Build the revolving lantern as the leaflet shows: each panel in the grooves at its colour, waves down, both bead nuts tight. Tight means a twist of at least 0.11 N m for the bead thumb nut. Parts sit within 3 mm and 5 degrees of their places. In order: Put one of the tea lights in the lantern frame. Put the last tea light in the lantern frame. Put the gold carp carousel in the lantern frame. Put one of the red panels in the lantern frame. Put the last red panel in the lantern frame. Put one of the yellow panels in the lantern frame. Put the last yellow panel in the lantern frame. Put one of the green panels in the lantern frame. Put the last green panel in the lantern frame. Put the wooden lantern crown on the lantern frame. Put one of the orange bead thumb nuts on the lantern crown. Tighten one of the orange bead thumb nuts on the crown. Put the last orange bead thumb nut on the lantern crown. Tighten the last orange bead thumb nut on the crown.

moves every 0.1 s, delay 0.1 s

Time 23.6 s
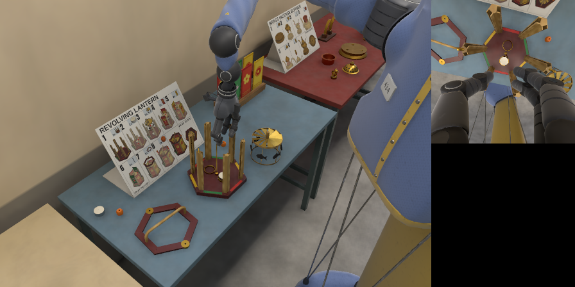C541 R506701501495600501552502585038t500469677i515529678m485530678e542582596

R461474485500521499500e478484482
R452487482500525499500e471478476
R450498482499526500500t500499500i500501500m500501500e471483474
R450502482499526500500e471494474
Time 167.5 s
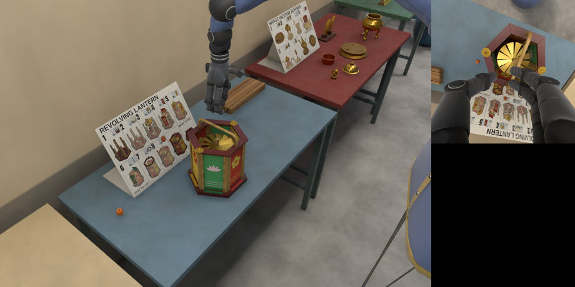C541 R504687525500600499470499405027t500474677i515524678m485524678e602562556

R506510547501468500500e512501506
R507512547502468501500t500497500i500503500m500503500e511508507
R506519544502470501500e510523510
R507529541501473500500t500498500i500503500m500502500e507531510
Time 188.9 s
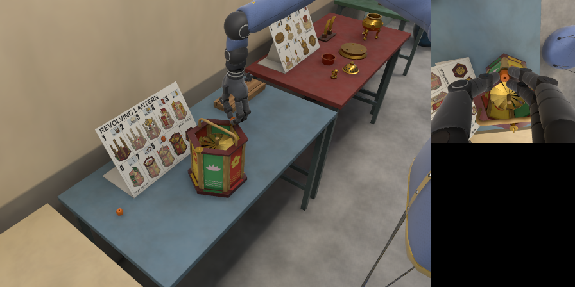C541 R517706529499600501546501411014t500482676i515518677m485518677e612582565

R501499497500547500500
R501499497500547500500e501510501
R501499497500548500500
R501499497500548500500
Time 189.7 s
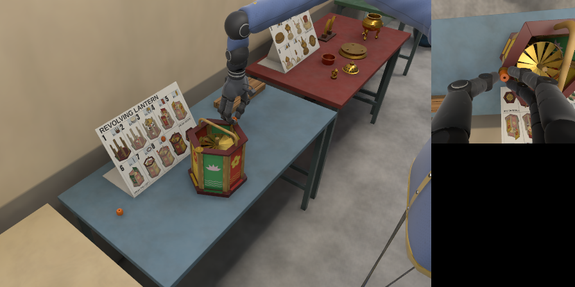C541 R518706528499600501416500445014t500481676i515518677m485517677e614590566

R499499496500546501500
R499499496500546501500
R499499496500545500500i500497499e499508500
R498499496500545500500e497506500
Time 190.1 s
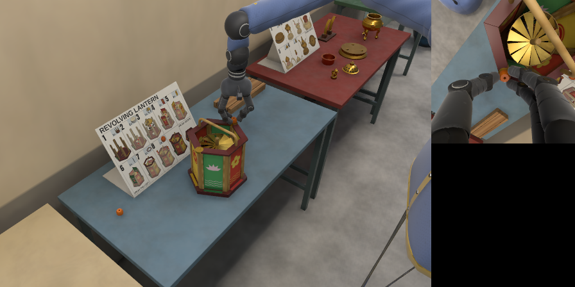C541 R518706528499600501401499513014t500482676i515519677m485518677e615593566

R498499496500543501500e499499500
R498499497500537501500
R498499497500526500500e496487499
R499499497500512500500
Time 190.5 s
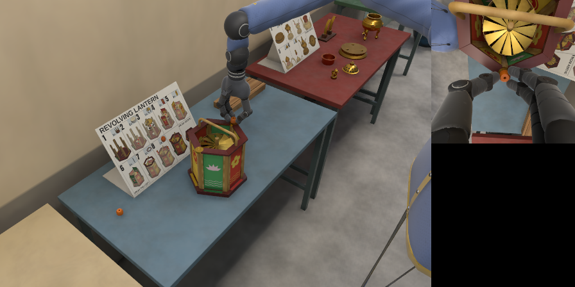C541 R518707528500600501426499567014t500482676i515519677m485518677e614591566

R499498498
hold
hold
hold
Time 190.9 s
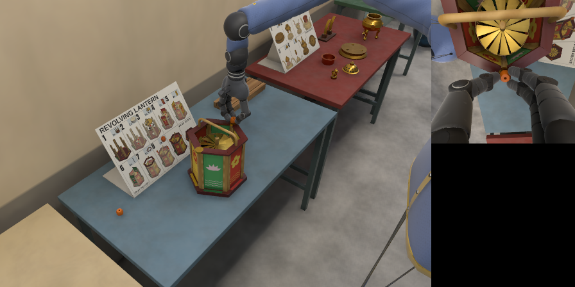C541 R518706528500600501430499572015t500482676i515519678m485519678e613589565

Rt500503499i500498500m500498500
Rt500501500i500499500m500499500
Rt500499500i500501500m500501500
Rt500498500i500502500m500502500
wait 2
R500498498500495500500t500497500i500502500m500503500
R501498499500484500500m500503500e500490500
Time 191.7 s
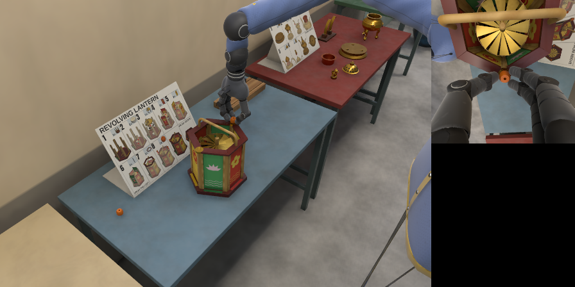C541 R517707527500600501429499570019t500480676i515521678m485521678e613589565

R501498500500472500500m500503500e497483498
R501498500500462500500t500498500m500501500e496485497
R501498500500457500500t500498500i500501500
R501498500500455500500t500498500e499493499
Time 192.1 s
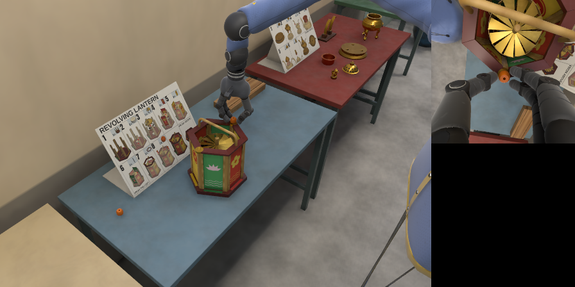C541 R517707528499600501405499530024t500477676i515523678m485524678e612583565

R501499500500454500500i500501500
R500498500501453500500e497492498
R500498500501453500500t500499500
R499498500500454500500
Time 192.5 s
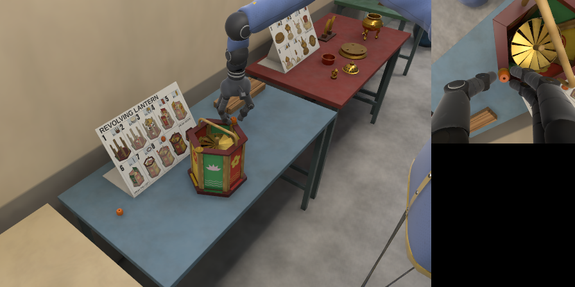C541 R517707529499600501408500460026t500475676i515524678m485524678e612579564

R499498500500456500500
R499498500501457500500
R499499499501456500500
R500499499501454499500
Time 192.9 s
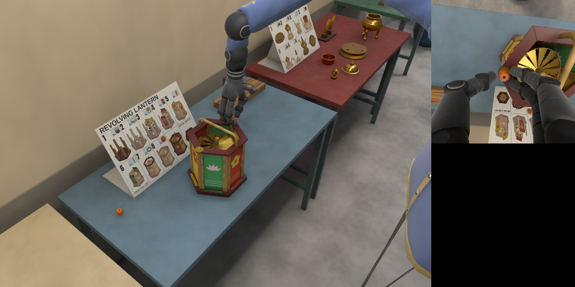C541 R517706529499600501454500411027t500475676i515524678m485524678e611576563

R499498499501453499500e493491496
R498498498500453500500
R499498498500452500500e494491496
R499499498500452500500
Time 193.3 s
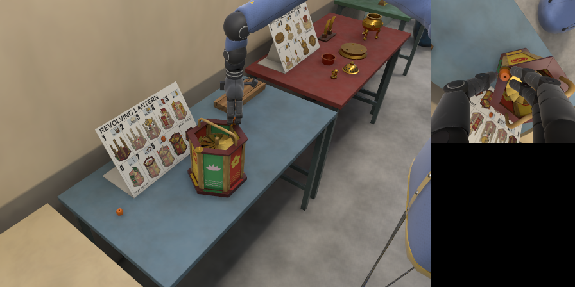C541 R516707529500600501525501403027t500475676i515524678m485524678e608572561

R499498497500452500500e495489496
R500498497501452500500
R499497497501453500500
R500498497500453500500e494490495
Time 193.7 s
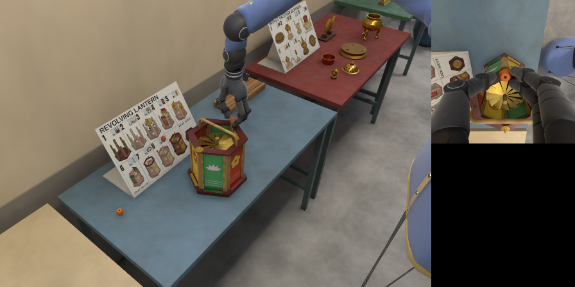C541 R515706529500600501584501446027t500475676i515524678m485524678e605567559

R500499497500452500500
R500498497500452500500
R501498496500452500500e495489495
R502498497501453500500e493487493
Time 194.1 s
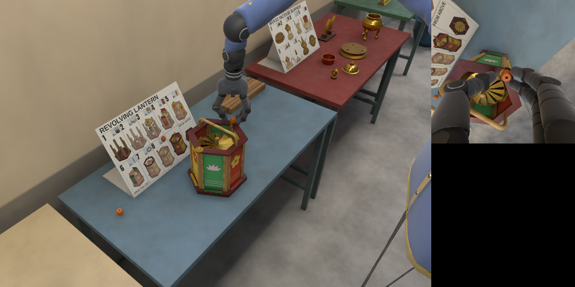C541 R515707528500600500599500517027t500475676i515524678m485524678e603561557

R502498497501453500500
R501499497500452500500e494489494
R501498498500452500500
R502498498500452500500
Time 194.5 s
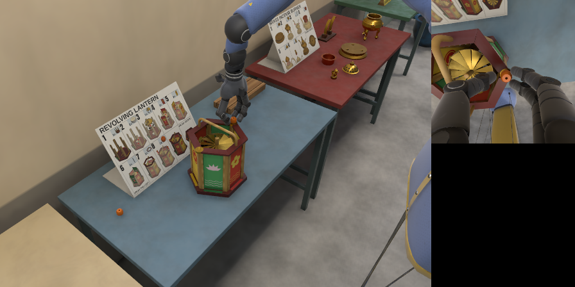C541 R516707527499600501562500579027t500474676i515524678m485524678e600555553

R503498498500453500500e493488492
R503498498500455500500e495493495
R502498498500462500500t500503499i500498499m500497499e504511506
R502499499500472500500t500506499i500495499m500495499e509521512
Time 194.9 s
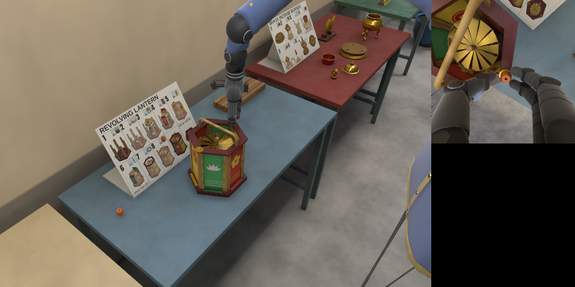C541 R516706527499600501496499600027t500475676i515524678m485524678e600552553

R501499500500486500500t500507498i500494498m500494498
hold
Rt500504499i500496499m500495499
R500498497t500501500i500499500m500497499
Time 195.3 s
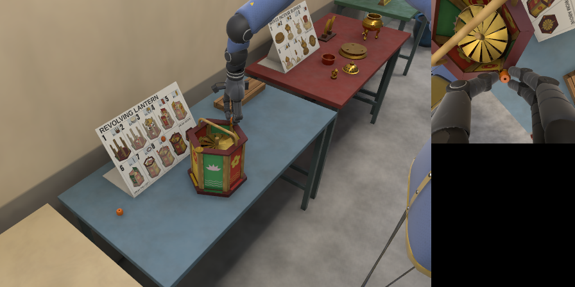C541 R517707527499600500478500597017t500481675i515519676m485521677e601555554

Rt500501500m500496499
R500498498500504500500t500501500i500498500m500495499e503511505
R500498498500515500500t500502500i500497500m500494499e508525511
R500499498500527500500t500502499e513536516
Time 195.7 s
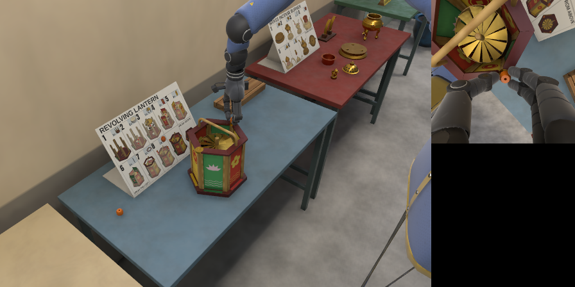C541 R517706527500600501483499599016t500481675i515519677m485521678e603559556

R499499498500537500500t500503499i500497499m500492498
R499499499500544500500t500503499i500497499
R499498498500547500500
R499499498500548501500
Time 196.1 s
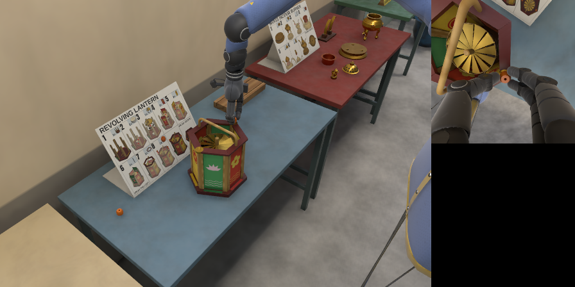C541 R516707527500600500540500592014t500482675i515517677m485520678e606569560

R499499498500549501500
R499499499500549500500m500492498
R498499499500549500500e502512503
R498499499500548500500
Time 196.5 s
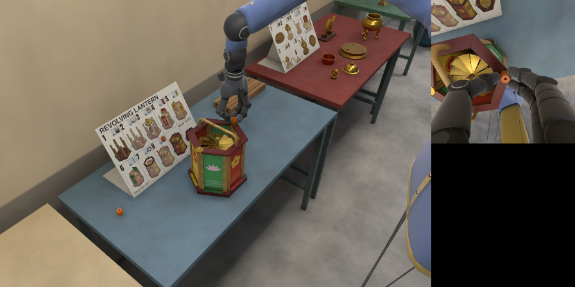C541 R516707528499600501591500540014t500483675i515517677m485521678e608575562

R499499499500548500500
R499499499500549501500e504511503
R500499499500548501500e501507501
R499498499500547501500e501504501
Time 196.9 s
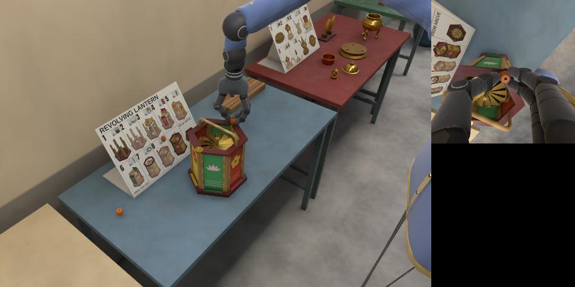C541 R516707529499600501595501468013t500483675i515517677m485520678e610578563

R500499499500545500500
R501500499499546500500
R501500499499548501500m500494498e505511503
R501499499500549501500
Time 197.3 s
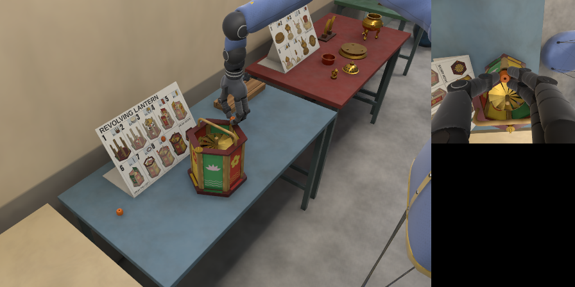C541 R516707529500600500552501415014t500482675i515517677m485519678e611581564

R500498498500549500500
R501499498500548500500e501511501
R502499497500548500500
R502498497500549500500
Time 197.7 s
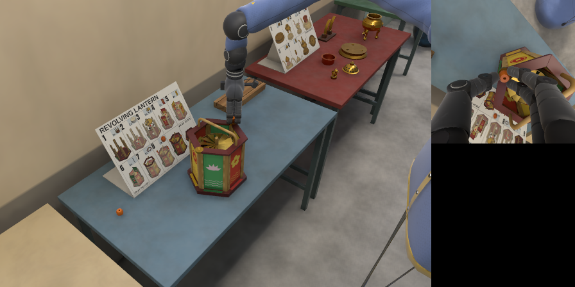C541 R517707529499600501481501402014t500481675i515517677m485518678e613585565

R502498498500548500500e503509502
R502499497500547501500
R502499497500546501500e504510502
R502499497499545500500
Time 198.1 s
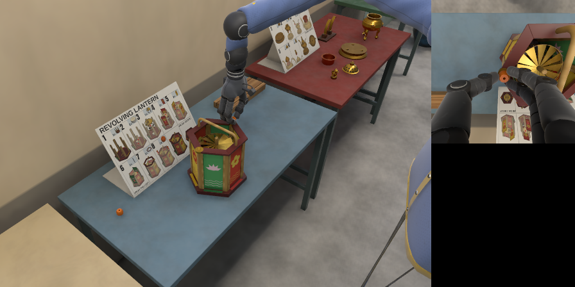C541 R517707529499600501420500439014t500481675i515516676m485518678e614589566

R502499497499546500500e502509501
R501499497500546500500
R501499496500546500500t500505499i500498500e500507501
R501499496500545500500e500508501
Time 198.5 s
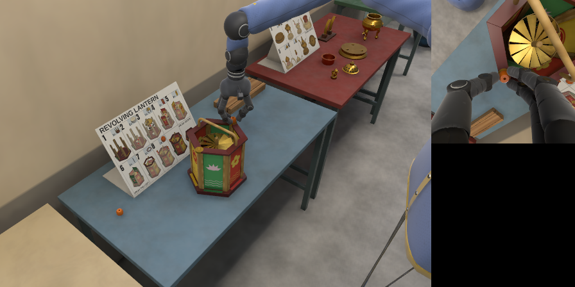C541 R517707528499600501400499506014t500481675i515517677m485518678e615592566

R501499496500544500500e500506501
R501499496500539500500
R500498497500531500500i500497499e497492499
R500499497500518500500
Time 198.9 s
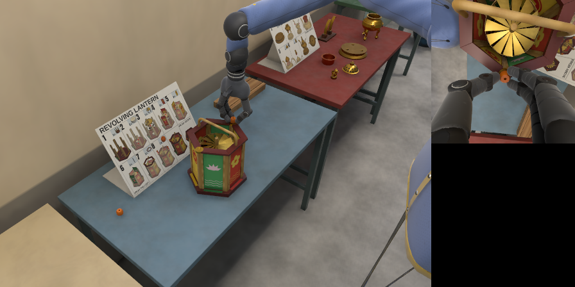C541 R517707528500600501423499563013t500482675i515517677m485519678e614592566

R501498497500506500500m500493498
R501499498
hold
Rt500503499i500498499m500495498
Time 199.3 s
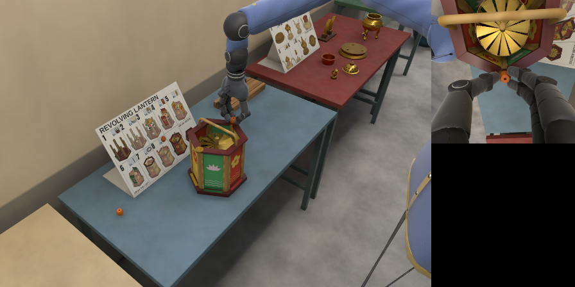C541 R517707528500600501430499571013t500482675i515517677m485519678e614591566

Rt500501500i500499500m500498500
Rt500499500i500501500m500501500
Rt500498500i500502500m500502500
Ri500502500
hold
R501498499500498500500t500497500i500503500m500503500
R501498499500489500500
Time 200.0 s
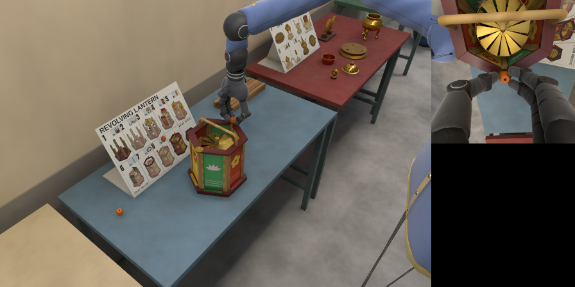C541 R517707527500600501429499571018t500480676i515519677m485522678e614591566

R501498499500478500500e498488499
R501498499500468500500t500498500i500502500m500501500e495479497
R501497500500462500500t500498501i500502501
R502498500500459500500t500498501i500502501e501493500
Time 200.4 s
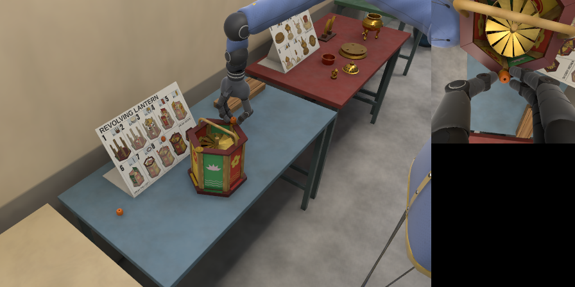C541 R517707528500600501408499539024t500477676i515522677m485524678e613585565

R501498500500456500500t500498501
R500498500501453500500i500501500e498493499
R501499500501452500500
R500498500500453500500e497492498
